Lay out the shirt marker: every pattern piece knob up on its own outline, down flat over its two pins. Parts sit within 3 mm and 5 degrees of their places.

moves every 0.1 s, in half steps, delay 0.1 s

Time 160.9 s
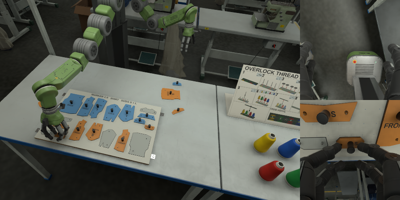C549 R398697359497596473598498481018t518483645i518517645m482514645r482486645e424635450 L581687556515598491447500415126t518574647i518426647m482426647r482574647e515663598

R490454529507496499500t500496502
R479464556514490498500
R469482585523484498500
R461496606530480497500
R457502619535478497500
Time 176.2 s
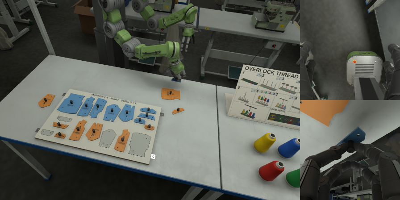C549 R555688467534591523443500582006t518491646i518513646m482506645r482495645e478660498 L581687556515598490447500415126t518574647i518426647m482426647r482574647e515664597

hold
R494500495500504500500
R487498485500512500500
R469498463500526500500
R453500437500540500500
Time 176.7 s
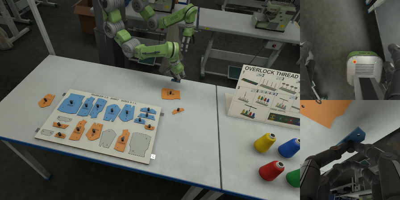C549 R553688465535591521449500586006t518491646i518513646m482506645r482495645e476661497 L581687556515598490447500415126t518574647i518426647m482426647r482574647e515664597

R435498414500552500500
R421498403500560500500
R415498400500562500500
R411500400500562500500
R406500405500560500500
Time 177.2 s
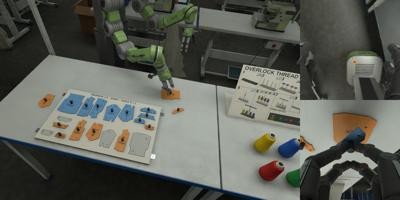C549 R534688439542591501498499600006t518491646i518513646m482506645r482495645e466665494 L581687556515598490447500415126t518574647i518426647m482426647r482574647e515664597

R403498408497560501500
R401498411497560501500
R398498412497560501500
R396498417500558500500
R392498420500556500500
